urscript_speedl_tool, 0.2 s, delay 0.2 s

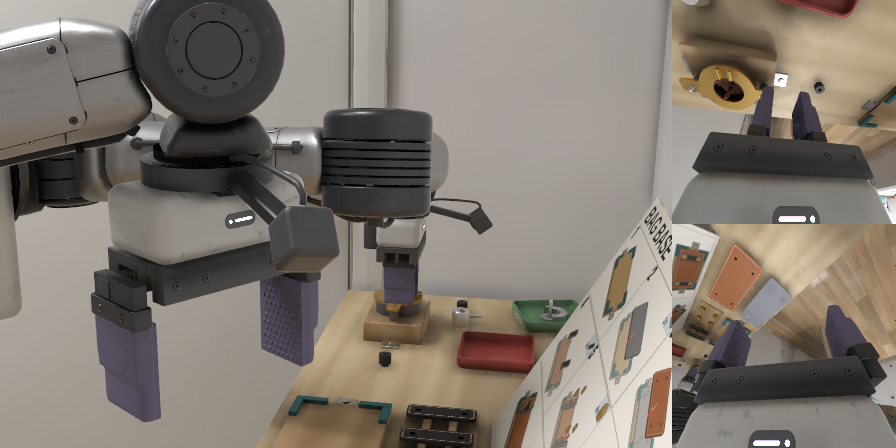R -67 205 481, 0 100 0, -73 0 -68, 94. L 85 392 1155, 0 100 0, -20 0 -98, 27. Base. Camera 473, 0 25 97, 100 0 0

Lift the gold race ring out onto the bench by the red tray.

speedl(in_tool([0.000, 0.000, 0.000, 0.00, 0.00, 0.00]), a=5) # right
rq_move(0) # right
speedl(in_tool([0.020, -0.108, 0.033, 0.00, 0.00, 0.00]), a=5) # left
rq_move(183) # left
set_base([0.000, 0.000, 0.00])
